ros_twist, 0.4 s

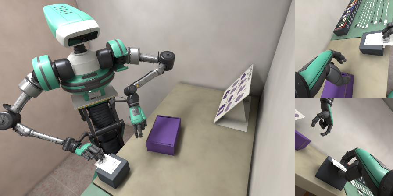R 398 -98 84, 71 44 -55, 45 32 83, 25, tips 15 27 125, 24 67 125, 6 67 126, -10 40 66, -21 39 60. L 398 121 157, 2 1 -100, -98 21 -1, 51, tips 15 -14 124, 24 -80 125, 6 -80 125, -10 -40 66, -22 -39 60. Base. Camera 1031 -78 792, -77 34 -55, 46 88 -10

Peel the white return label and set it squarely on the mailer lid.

right_twist: {linear: {x: -0.001, y: 0.001, z: -0.001}, angular: {x: 0.00, y: 0.00, z: 0.00}}
right_gripper: {position: 0.013}
right_thumb: {thumb_x: 0.000, thumb_y: 0.016, thumb_z: 0.000}
right_index: {index_x: 0.000, index_y: -0.014, index_z: -0.001}
right_middle: {middle_x: 0.000, middle_y: -0.018, middle_z: 0.000}
right_ring: {ring_x: 0.000, ring_y: 0.000, ring_z: 0.000}
right_little: {little_x: 0.000, little_y: 0.000, little_z: 0.000}
left_twist: {linear: {x: 0.000, y: 0.000, z: 0.000}, angular: {x: 0.00, y: 0.00, z: 0.00}}
left_gripper: {position: 0.051}
left_thumb: {thumb_x: 0.000, thumb_y: 0.000, thumb_z: 0.000}
left_index: {index_x: 0.000, index_y: 0.000, index_z: 0.000}
left_middle: {middle_x: 0.000, middle_y: 0.000, middle_z: 0.000}
left_ring: {ring_x: 0.000, ring_y: 0.000, ring_z: 0.000}
left_little: {little_x: 0.000, little_y: 0.000, little_z: 0.000}
cmd_vel: {linear: {x: 0.000, y: 0.000}, angular: {z: 0.000}}
